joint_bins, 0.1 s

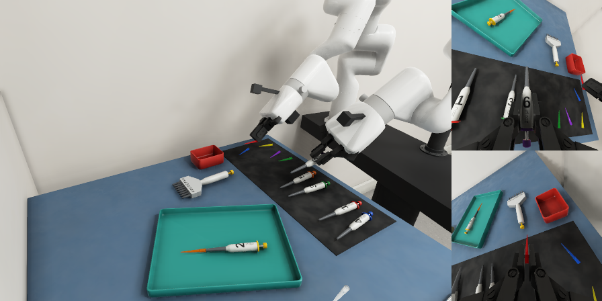R joints 60 22 -27 134 23 -24 28, 599 -67 99, 76 20 -62, -7 -92 -38, 6. L joints 112 18 -75 152 27 -21 37, 514 108 104, 75 -12 -66, 19 -90 38, 15. Camera 970 611 464, -32 -81 -49, -93 36 1

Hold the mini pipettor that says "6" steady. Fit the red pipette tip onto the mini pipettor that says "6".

111 127 142 126 115 126 146 0 116 117 138 128 117 125 139 0
